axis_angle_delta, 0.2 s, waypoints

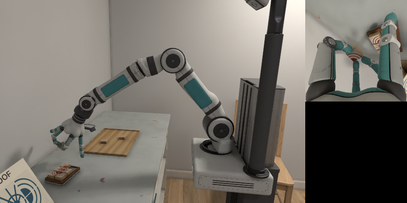R 764 78 114, 53 5 -84, 11 99 13, 32, tips 0 -27 133, 97 -32 142, 13 18 133, -13 18 133, -97 -32 142. Base. Camera 221 977 566, 13 -96 -24, -99 -14 1

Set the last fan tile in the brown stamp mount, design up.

position: -2.9 3.5 -2.0; rotation: 0.08 1.00 0.00 14.5; gripper: 1.7; thumb: 0.0 0.6 -0.4; index: 0.5 -0.2 -0.4; middle: 0.1 -0.4 -0.2; ring: -0.1 -0.4 -0.1; little: -0.5 -0.2 -0.4
base: 0.0 0.0 0.0
